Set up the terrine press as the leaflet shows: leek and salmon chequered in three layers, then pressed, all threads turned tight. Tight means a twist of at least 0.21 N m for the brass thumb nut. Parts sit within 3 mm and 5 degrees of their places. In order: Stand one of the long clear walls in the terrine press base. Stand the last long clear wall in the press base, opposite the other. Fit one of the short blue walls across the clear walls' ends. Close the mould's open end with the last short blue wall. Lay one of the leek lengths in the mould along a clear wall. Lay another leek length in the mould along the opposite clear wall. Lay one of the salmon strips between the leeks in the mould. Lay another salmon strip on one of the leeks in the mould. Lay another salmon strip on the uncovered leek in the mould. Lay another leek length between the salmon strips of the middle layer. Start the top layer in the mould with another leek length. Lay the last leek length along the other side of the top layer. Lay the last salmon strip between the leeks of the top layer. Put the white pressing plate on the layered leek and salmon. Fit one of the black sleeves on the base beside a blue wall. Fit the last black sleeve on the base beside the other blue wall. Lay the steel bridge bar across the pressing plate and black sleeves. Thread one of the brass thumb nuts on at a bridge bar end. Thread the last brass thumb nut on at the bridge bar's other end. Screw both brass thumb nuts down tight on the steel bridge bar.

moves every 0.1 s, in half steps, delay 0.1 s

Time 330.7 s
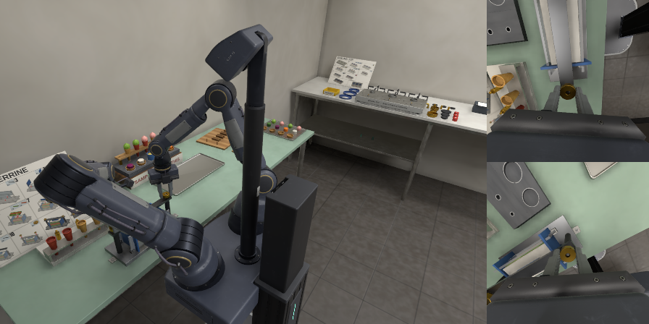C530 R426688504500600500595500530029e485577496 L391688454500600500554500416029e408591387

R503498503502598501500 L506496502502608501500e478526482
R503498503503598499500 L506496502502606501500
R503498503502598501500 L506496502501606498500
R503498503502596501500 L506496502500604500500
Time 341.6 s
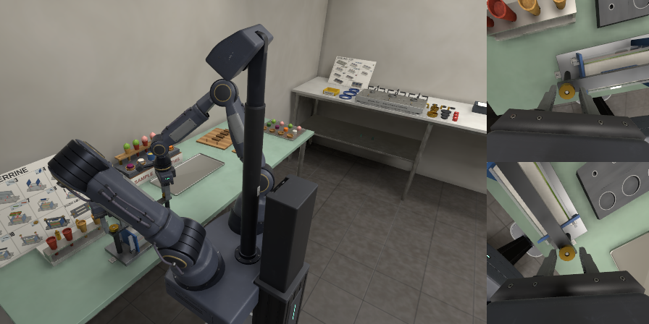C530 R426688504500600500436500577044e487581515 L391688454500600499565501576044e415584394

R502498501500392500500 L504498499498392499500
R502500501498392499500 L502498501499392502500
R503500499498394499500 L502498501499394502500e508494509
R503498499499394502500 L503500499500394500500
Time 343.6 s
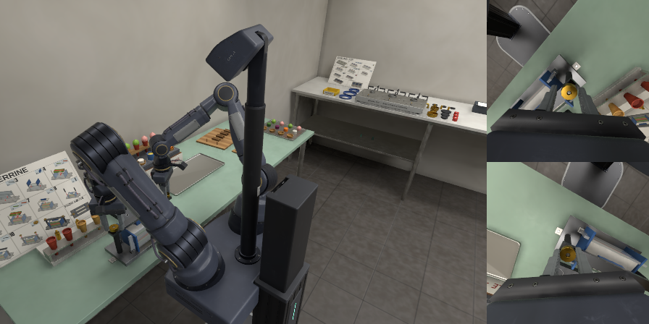C530 R426688504501600500493500400029e488590533 L391688454500600500400500490029e422579402

L508498501500502500470
Le493504496
hold
R503498505502524501500 L506498500500522500500
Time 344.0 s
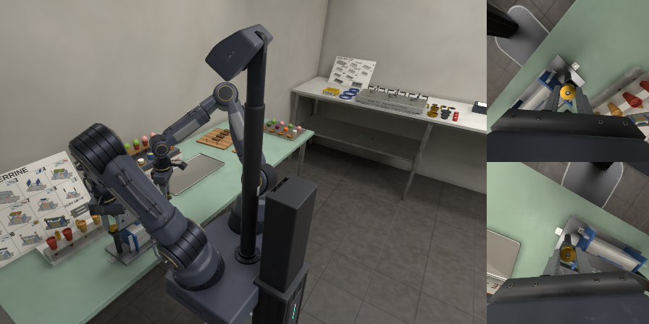C530 R426688504501600500493500400029e488590533 L391688454500600500400500491029e422579402

R503498505502566501500 L508498501500564500500
R503498505502596501500 L508498501500594500500
R503498505502604501500 L508498501500604500500
R503498505502606501500 L508498501498606499500
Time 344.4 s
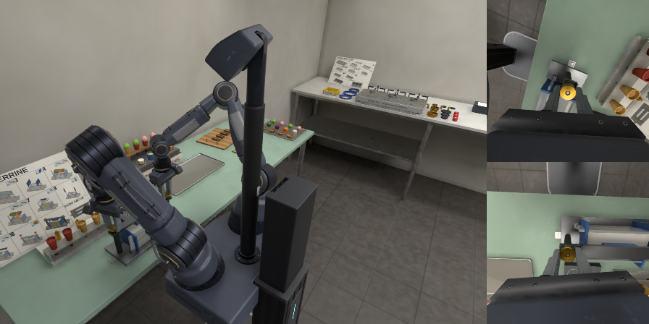C530 R426688504501600499437500423029e488587529 L391688454500600500413500550029e420580400

R503498505502604501500 L508498501498604499500
R502498507502604501500 L508498501500606500500
R502498507501604498500 L508498501501606498500
R502498507501606498500 L506498500499606497500e482514485
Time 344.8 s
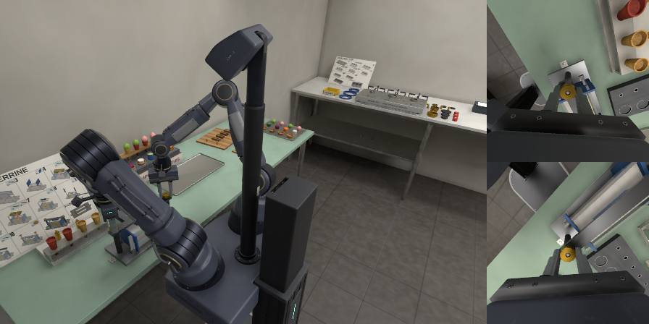C530 R426688504500600499401500490029e488584523 L391688454500600500474500597029e418581398

R504498508503606499500 L506498500498604499500
R504498508503604499500 L506498500500602500500
R504498506503604499500 L506498500500604500500
R504498506503604499500 L506498500498604499500
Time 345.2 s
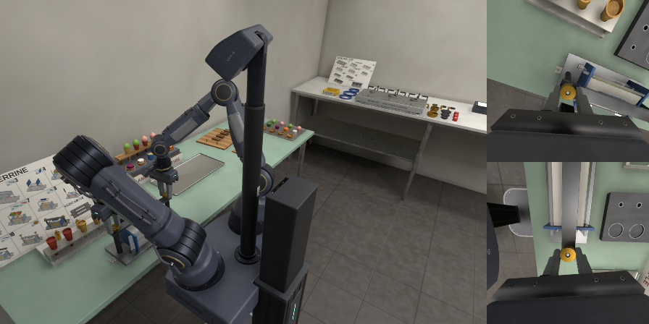C530 R426688504499600499423500563029e488581517 L391688454499600500550500587029e416584395

R504498506503604499500 L506498500498604499500
R504498506501604498500 L506498502500604500500e482514484
R504498506501604498500 L506498502500604500500
R504498506501604498500 L506496502500604500500
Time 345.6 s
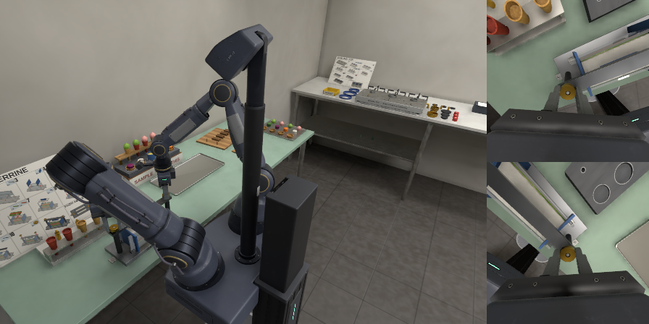C530 R426688504499600499490501599029e487579510 L391688454499600500596501526029e412586392

R504498506501604498500 L506496502500604500500
R504498506503604499500 L506496502500604500500
R504498506502606501500 L506496502500606500500e483518482
R504498506502604501500 L506496502500604500500
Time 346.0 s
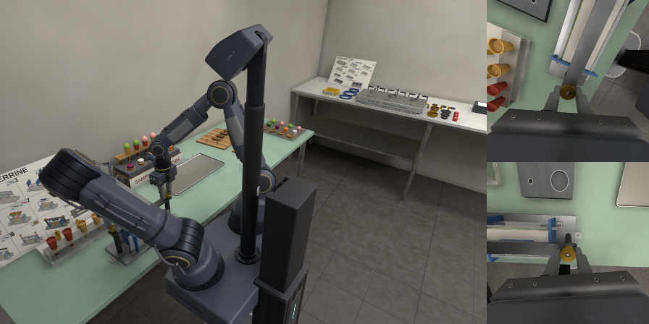C530 R426688504499600500563501577029e486578503 L391688454500600500587500450029e409589389

R504498506502604501500 L506496502502604501500
R504498506500606500500 L506496502502606501500
R504498506501606498500e489500452 L506496502502606501500e481524481
R504498506503604499500 L506496502502604501500
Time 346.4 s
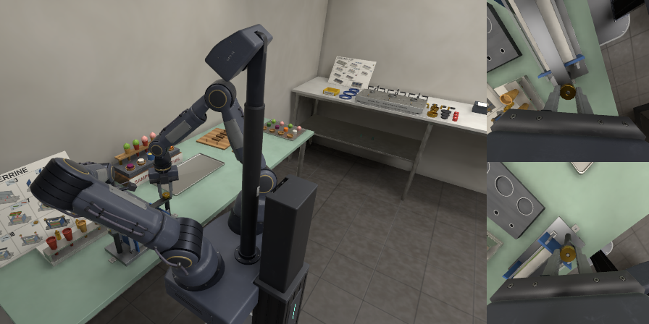C530 R426688504500600499599500510029e485577495 L391688454500600500527500404029e406594385

R504498506503606499500 L506496502502606501500
R504498506503604499500 L508496503502604501500
R503498505503604499500 L508496503502604501500e478530482
R503498505502582501500 L506496502500582500500
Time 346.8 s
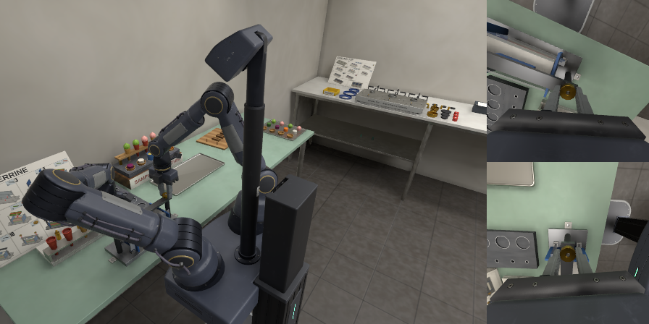C530 R426688504500600500577500437029e482578485 L391688454500600500450500413029e402599382

R503498505502540501500 L506496502500540500500
hold
hold
R503496505502500501515 L506496502501500498515
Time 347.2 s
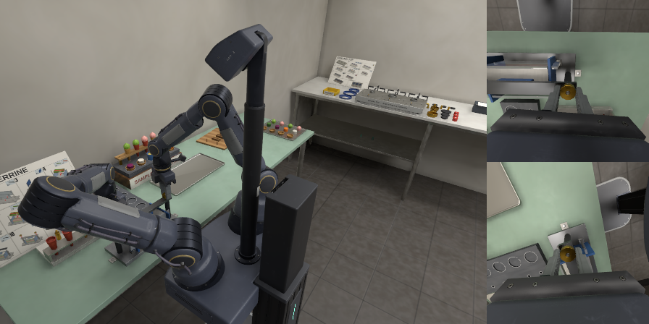C530 R426688504500600500565500424029e482578483 L391688454500600500436500423029e401601382

hold
hold
hold
R502500501500494500500 L503498499500494500500
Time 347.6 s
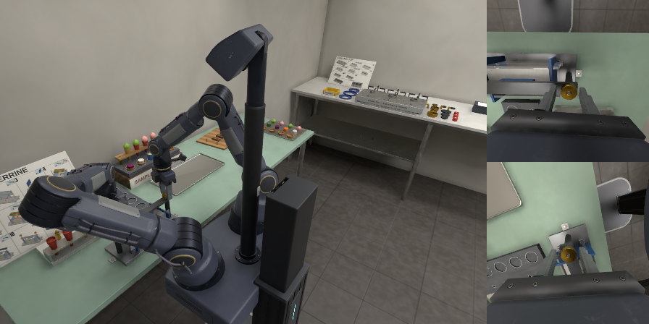C530 R427688504500600500565500424044e482578483 L392688454501600500436501423044e401601381

R502500501500456500500 L503498499500456500500
R502498501500414500500 L504498501500414500500
R504498501500394500500 L504498501500394500500
R504500501500390500500 L504498501500390500500e516478514
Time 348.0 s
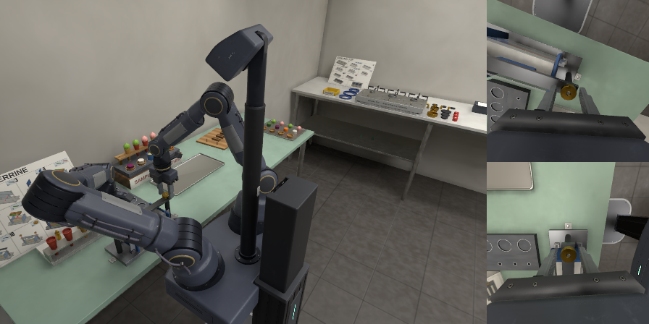C530 R426688505500600501595500470044e483577489 L392688454500600501486501401044e404596384

R503498499498394499500 L502498501500394500500
R503498499498392499500 L502498501500392500500
R502498501500394500500 L503498499498394499500
R502500501500394500500 L503498499498392499500
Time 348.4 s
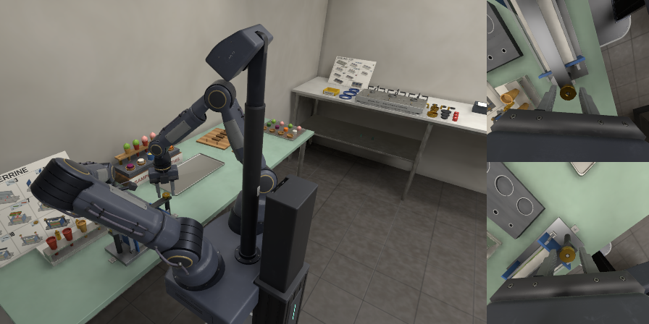C530 R426688504500600500588500548044e485577499 L392688454500600500562501421044e408591387

R502498501498390499500 L502498501500390500500
R504498499498390499500 L502498501500390500500e513488513
R503498499499394502500 L503498499500392500500
R503500499499394502500 L503498499500394500500
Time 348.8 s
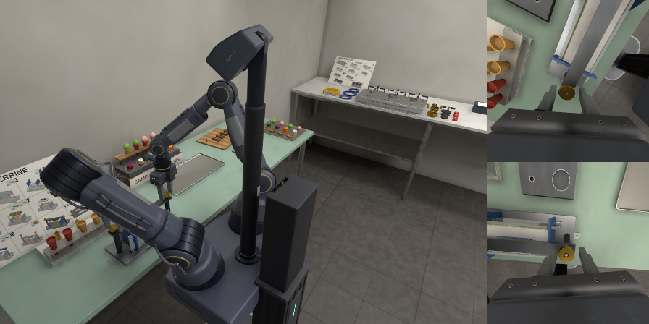C530 R426688504500600500523500597044e487579507 L391688454499600500600501494044e412587390

R504500501500394500500 L504498499500394500500
R502500501500392500500 L502500501501392498500
R502498501498392499500 L502500501501392498500
R503498499498390499500 L503498499500390500500e506492513
